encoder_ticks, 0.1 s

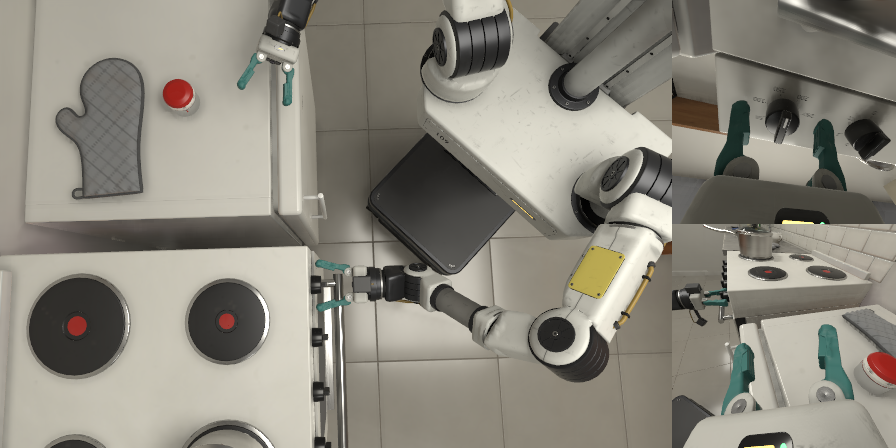R joints 123 53 53 125 48 51 17, 327 -412 975, 89 41 -21, 46 -82 34, 72. L joints 17 83 39 102 -48 -61 -27, 518 -92 856, 70 -71 0, 71 70 0, 72. Torso joints 645. Camera 491 -70 1796, -9 -9 -99, -69 73 -1
3450,2655,2653,3466,2589,2629,2239,72,2241,2991,2495,3213,1500,1358,1744,72,645

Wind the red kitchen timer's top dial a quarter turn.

3450,2655,2653,3466,2589,2629,2238,72,2245,2990,2494,3220,1499,1354,1743,72,645
